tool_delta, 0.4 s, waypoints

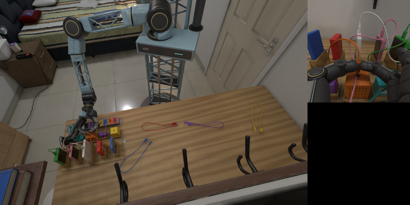R -477 893 406, 16 16 -97, -99 -1 -17, 1, tips 0 -14 158, 30 95 177, 0 10 161, -30 98 174. Camera 1016, -3 81 58, 100 4 0

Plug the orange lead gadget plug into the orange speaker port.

R502501500493500503499t500519486i500500500m500468476r500496502
